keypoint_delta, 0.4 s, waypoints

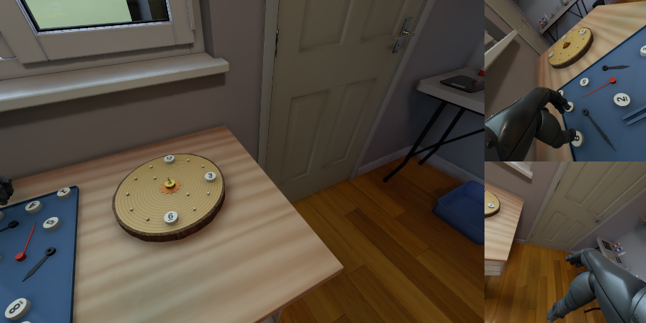R 389 102 95, 0 100 1, 5 -1 100, 96, tips 15 -12 123, 21 106 124, 4 106 125, -13 107 122, -28 104 102. L -588 395 320, 1 100 0, -87 1 -49, 38, tips 15 -20 125, 24 -73 125, 6 -73 125, -10 -40 66, -21 -39 60. Base. Head 3 29. Camera 464, -1 65 76, 100 1 0

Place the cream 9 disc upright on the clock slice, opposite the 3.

R500500501501500499501501499 L469529504494499495500501503t500500500i500500500m500500500r500500500l500500500 B500500500 E500500
